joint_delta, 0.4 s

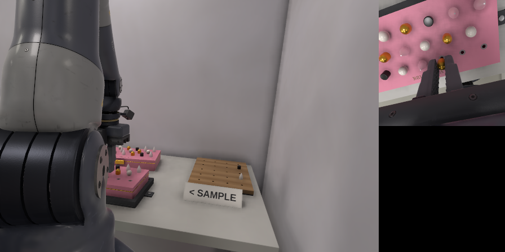R joints -43 19 115 0 46 20, 290 214 939, 1 0 -100, 40 -92 0, 12. Torso joints 507. Base. Camera -51 -260 1174, 83 52 -19, 54 -84 6

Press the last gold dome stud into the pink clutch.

R501529510500460499488 B500500500
